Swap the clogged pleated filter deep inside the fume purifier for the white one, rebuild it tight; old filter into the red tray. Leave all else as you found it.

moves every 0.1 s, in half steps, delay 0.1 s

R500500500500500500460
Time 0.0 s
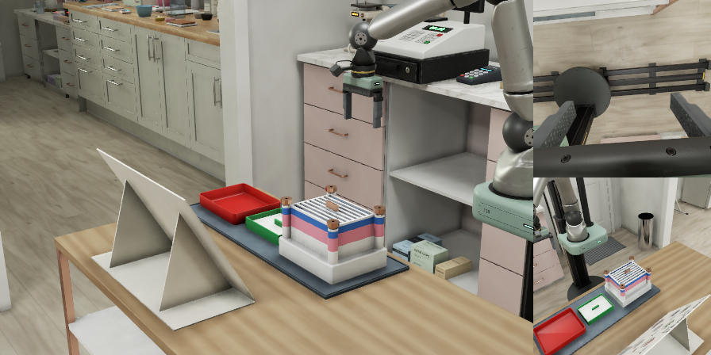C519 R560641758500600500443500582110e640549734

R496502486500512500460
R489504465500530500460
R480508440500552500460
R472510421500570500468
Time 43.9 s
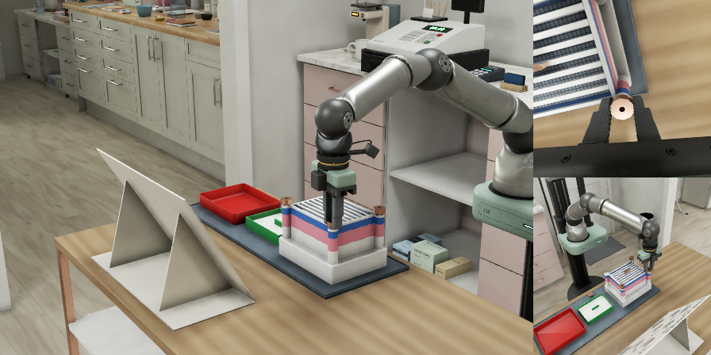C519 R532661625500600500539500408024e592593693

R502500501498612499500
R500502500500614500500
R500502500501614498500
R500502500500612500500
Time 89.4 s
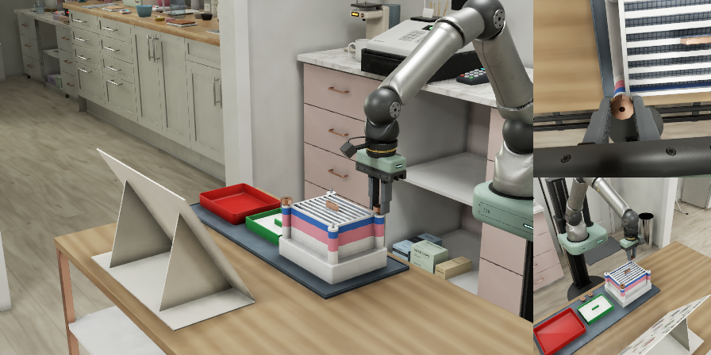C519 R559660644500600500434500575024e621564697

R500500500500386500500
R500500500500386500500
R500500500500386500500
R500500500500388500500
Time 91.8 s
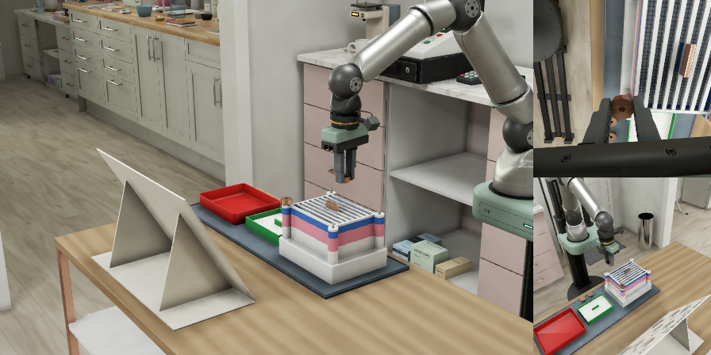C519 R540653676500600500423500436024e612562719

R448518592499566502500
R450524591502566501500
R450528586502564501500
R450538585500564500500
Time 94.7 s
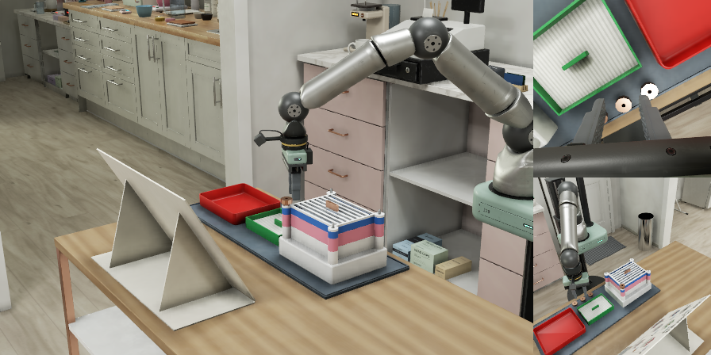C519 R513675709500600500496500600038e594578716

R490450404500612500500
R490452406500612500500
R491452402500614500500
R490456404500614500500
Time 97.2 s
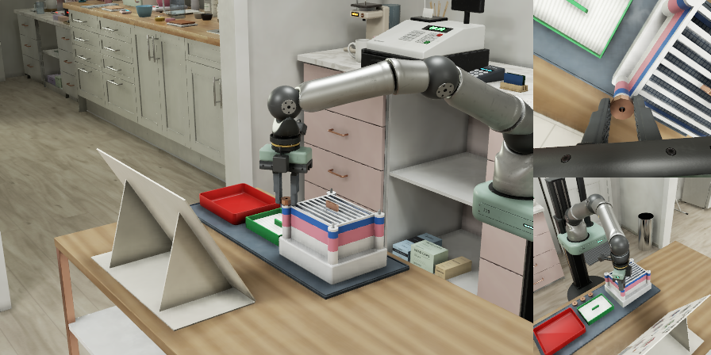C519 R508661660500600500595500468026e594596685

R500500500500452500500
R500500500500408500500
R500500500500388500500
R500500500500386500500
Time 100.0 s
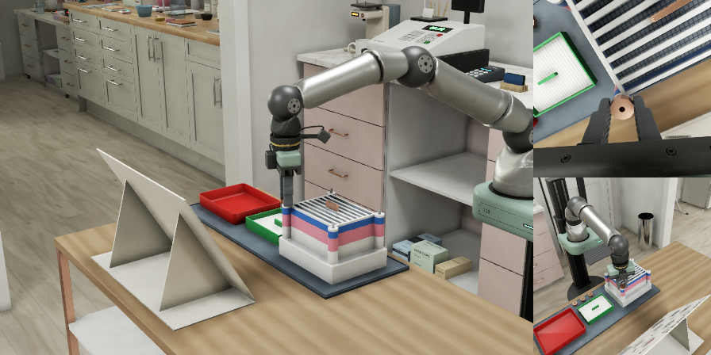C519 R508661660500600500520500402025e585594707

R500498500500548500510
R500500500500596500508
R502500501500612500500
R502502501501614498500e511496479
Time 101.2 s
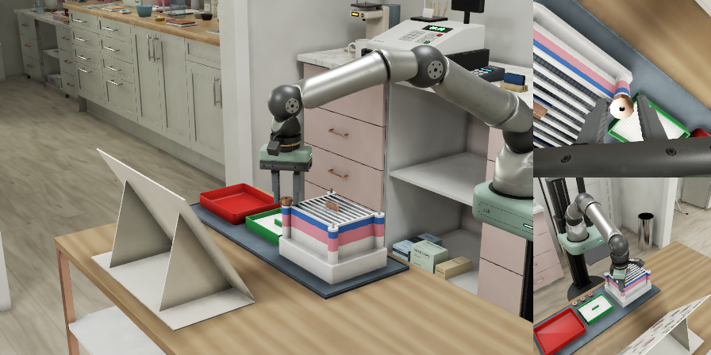C519 R508661660500600500405500532033e589592698

R502500501500614500500
R500500500500614500500
R500502500500614500500
R500500500500614500500
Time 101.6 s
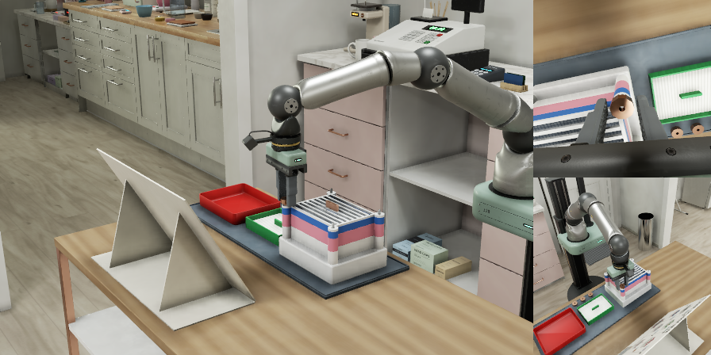C519 R508661660500600500463500593033e591592694

R500500500500612500500
R500500500500614500500
R500500500500614500500
R500500500500614500500
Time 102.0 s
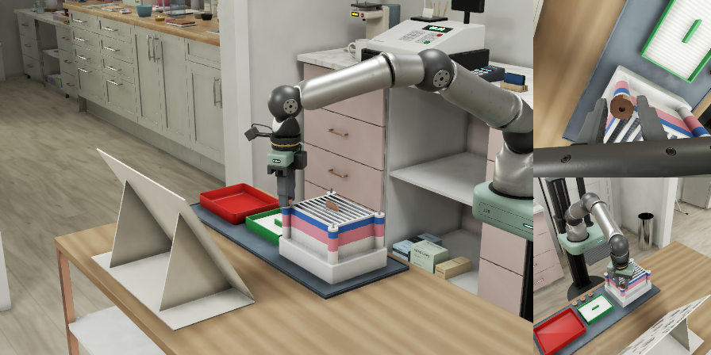C519 R508661660500600500547500588033e592593691

R500500500500614500500
R500500500500612500500
R500500500500614500500
R500500500500614500500
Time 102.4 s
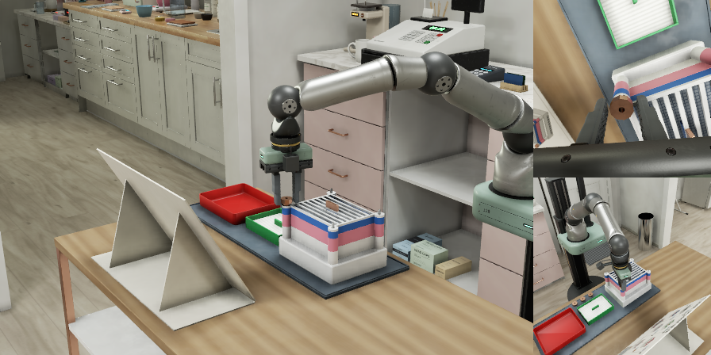C519 R508661660500600500598500521033e594594687

R500500500500614500500
R500500500500606500500
R500500500500566500500
R501500498500514500467
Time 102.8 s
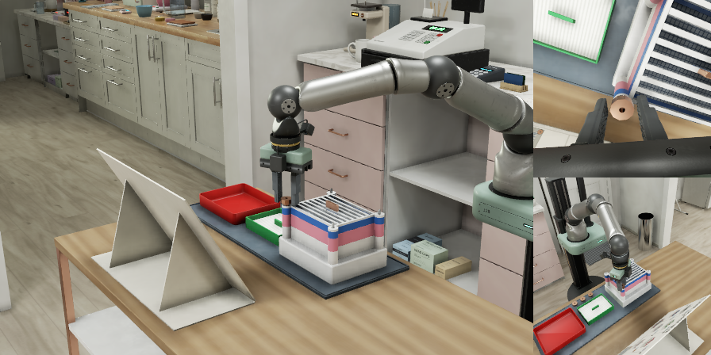C519 R508661660500600500581500441033e595596684

R500500500500456500500
R500500500500408500500e496498507
R500500500500388500500
R500500500500386500500
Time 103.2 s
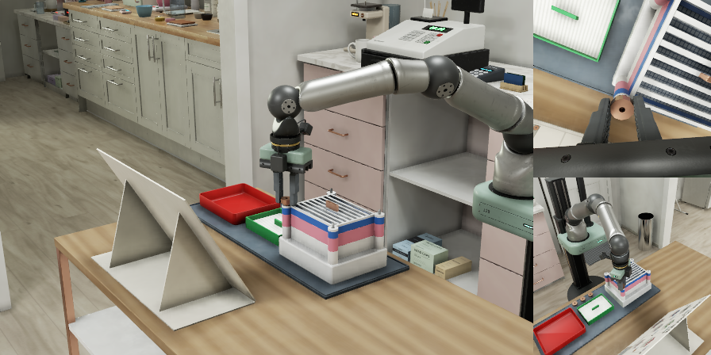C519 R508661660500600500593500463025e594596685

R500500500500386500500
R500500500500386500500
R500500500500386500500
R500500500500386500500
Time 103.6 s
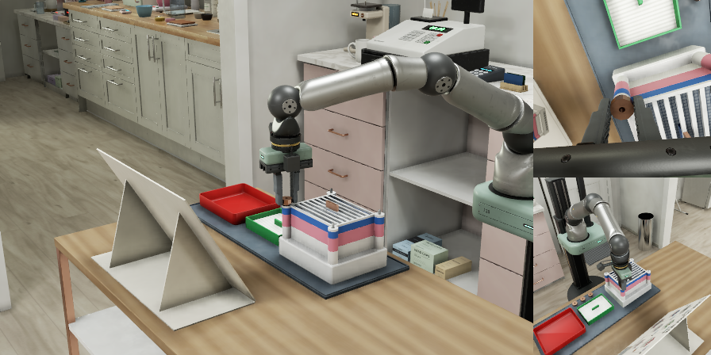C519 R508661660500600500588500547025e593594688

R502500501501386498500
R502500501501386498500
R502500501501386498500
R502500501500386500500
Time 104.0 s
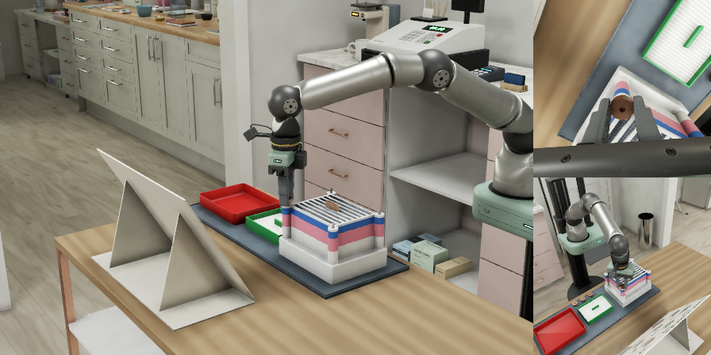C519 R508661660499600500521500598025e592593692

R502500501500386500500
R502500501501386498500
R502500501501386498500
R502500501500386500500
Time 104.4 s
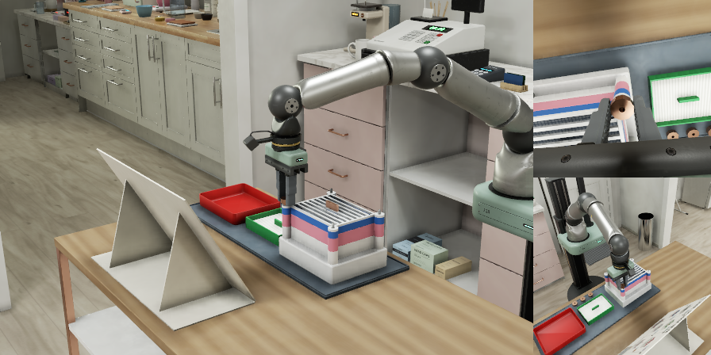C519 R508661660499600500439500579025e590592696

R502500501500386500500
R502500501500386500500
R502500501500386500500
R502500501500386500500
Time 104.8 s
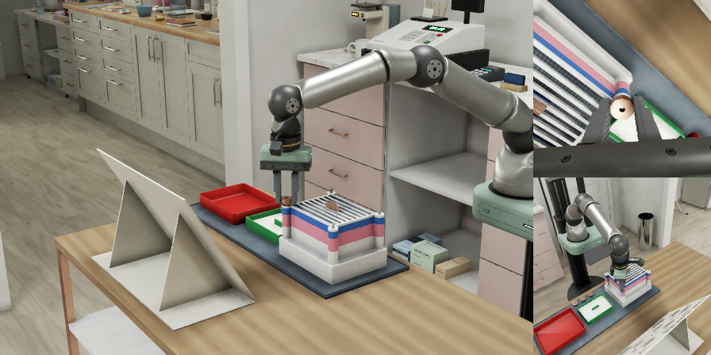C519 R508661660500600500400500505025e589592699

R500500500500386500500
R500500500500386500500
R500500500500386500500
R500500500500386500500
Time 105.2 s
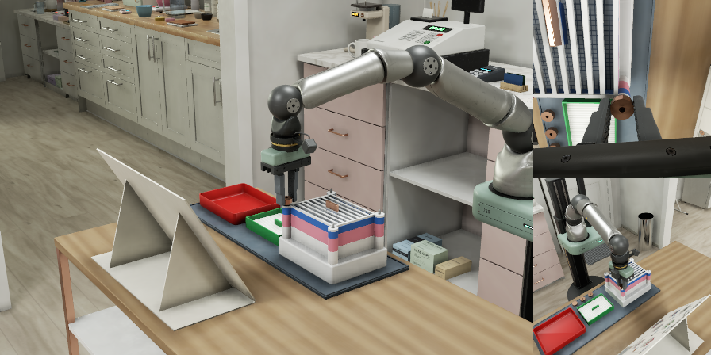C519 R508661660500600500432500427025e587592703

R500498500500386500500
R500496500500394500500
R500496500500434500500
hold
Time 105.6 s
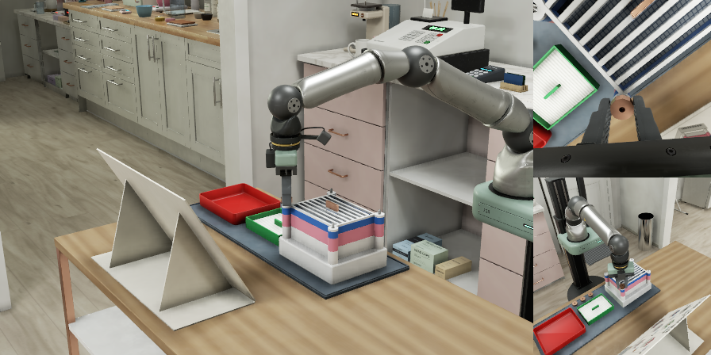C519 R508661660500600500510500400025e585593706

R500496500500496500500
hold
hold
R500498500500550500510
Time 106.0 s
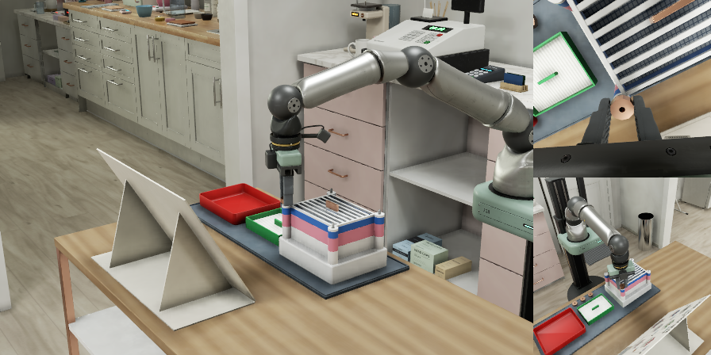C519 R508661660500600500520500402025e585594707

R500500500500600500508
R500500500500616500500
R500502500501616498500
R500502500501618498500e510500476
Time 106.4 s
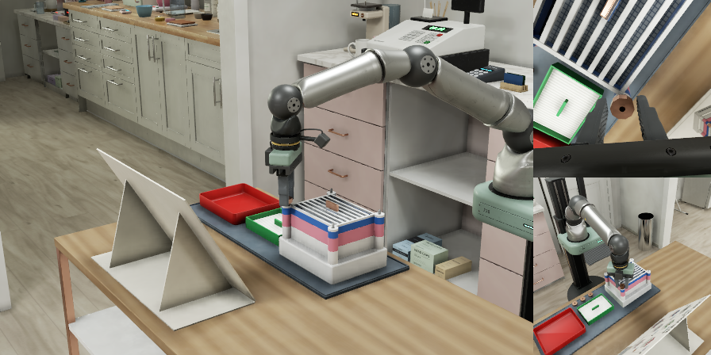C519 R508661660500600500462499407033e586593704

R500502500500618500500
R502500501502616501500
R499500502500616500500
R501500498500618500500
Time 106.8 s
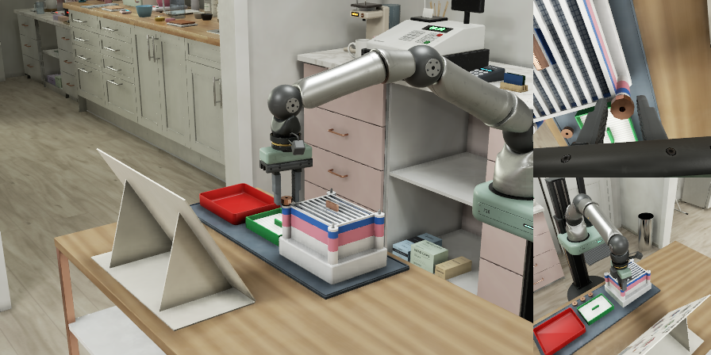C519 R508661660500600500404500471033e588592700

R502500501500618500500
R500500500500616500500
R499500502501616498500
R500500500501616498500
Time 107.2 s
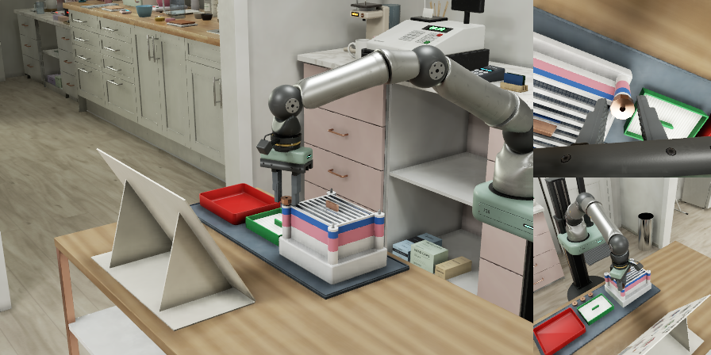C519 R508661660499600500418500557033e590592696

R500502500500616500500
R500500500500616500500
R500500500500616500500
R500500500500618500500
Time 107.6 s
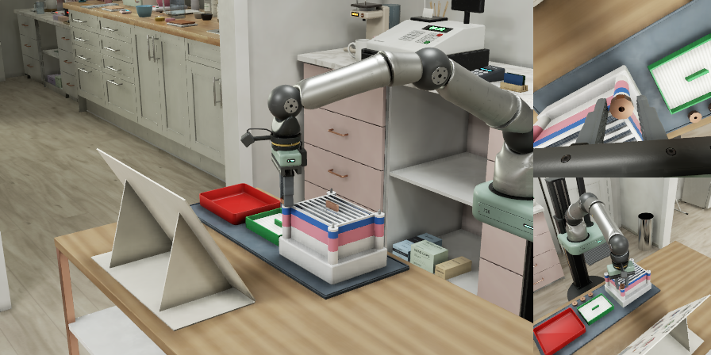C519 R508661660500600500492500600033e592592693

R500500500500618500500
R500500500500616500500
R500500500500616500500
R500500500500616500500
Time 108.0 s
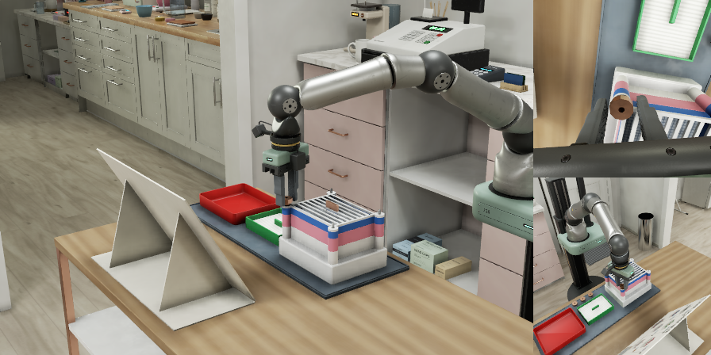C519 R508661660500600500572500569033e593593689

R500500500500616500500
R500500500500616500500
R500500500500616500500
R500500500500618500500
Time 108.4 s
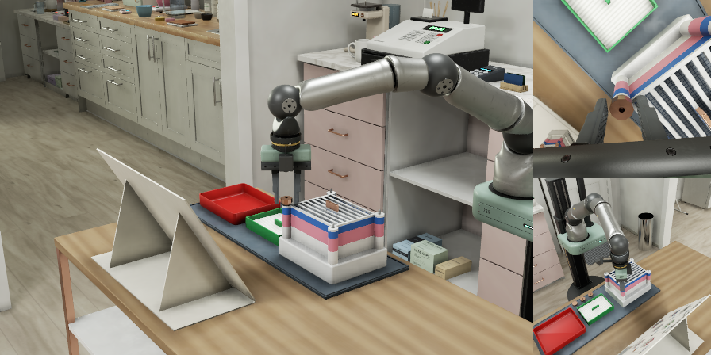C519 R508661660500600500599500488033e594595686

R500500500500610500500
R500500500500568500500
R500500500500516500467
R500500500500454500500
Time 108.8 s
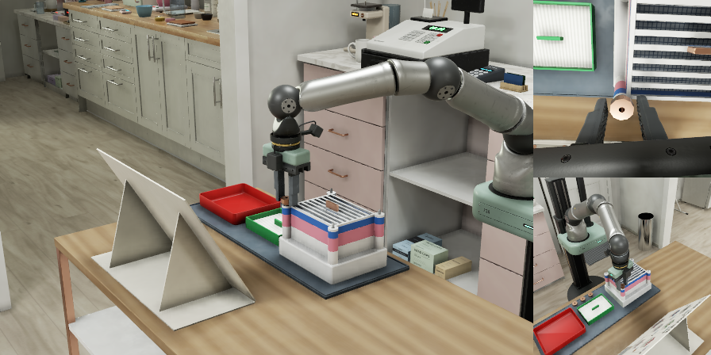C519 R508661660500600500565500424033e595596683

R500500500500406500500
R500500500500386500500
R500500500500382500500e495498509
R500500500500382500500
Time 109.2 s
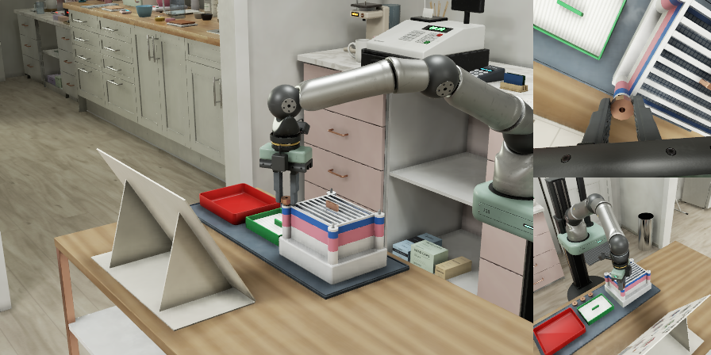C519 R508661660500600500596500471025e594595686

R500500500500382500500
R500500500500384500500
R500500500500384500500
R502500501500382500500
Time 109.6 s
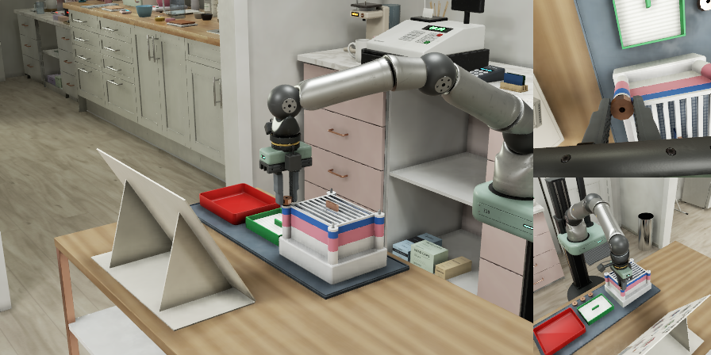C519 R508661660500600500583500556025e593594688

R502500501500384500500
R502500501501384498500
R502500501501384498500
R502500501501382498500
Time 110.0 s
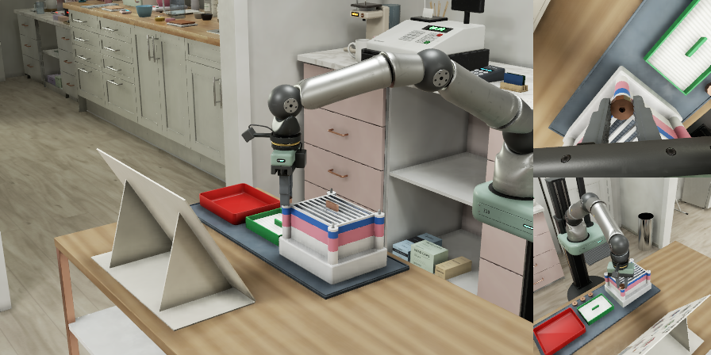C519 R507661660499600500508500600025e592593692

R502500501500382500500
R502500501500384500500
R502502501500384500500
R502502501501384498500
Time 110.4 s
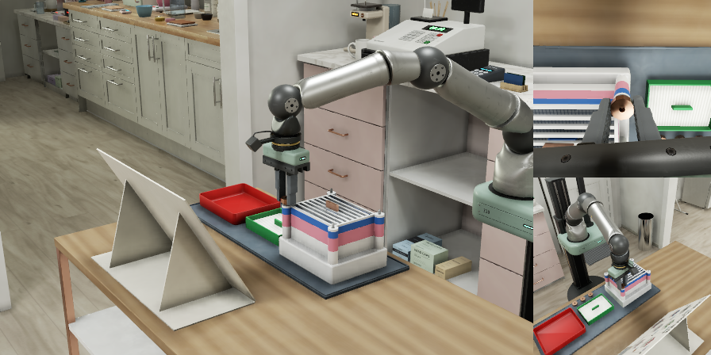C519 R508661660499600500427500569025e590592696

R502502501501382498500
R502500501500382500500
R501500503500382500500
R501500503500384500500
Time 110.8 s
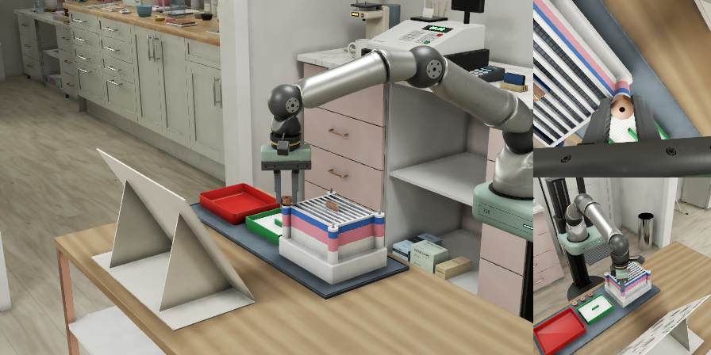C519 R508661660500600500401500487025e589592700

R499500502500384500500
R500500500500384500500
R500500500500384500500
R500498500500382500500
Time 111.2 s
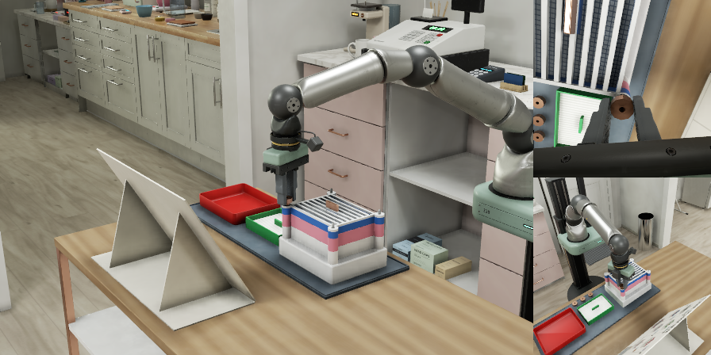C519 R508661660500600500448500415025e587593703

R500498500500390500500
R500496500500432500500
R500496500500476500500
hold
